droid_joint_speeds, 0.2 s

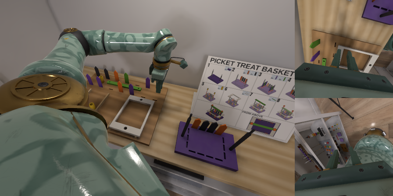R joints -2 46 -80 66 -98 -37 77, 147 -299 538, 54 37 -76, -69 -32 -65, 34. L joints 79 75 -75 113 -130 108 -52, 416 384 972, 0 0 -100, -82 -58 0, 20. Torso joints 334. Base. Head 54 47. Camera 115 64 1370, 40 55 -73, 81 -59 0

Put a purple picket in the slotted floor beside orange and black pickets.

[0.00, 0.00, 0.00, 0.00, 0.00, 0.00, 0.00, 0.69, -0.13, 0.58, 0.03, -0.14, 0.25, -0.26, -0.56, 0.82, 0.000, 0.000, 0.000, 0.00, 0.00, 0.00]
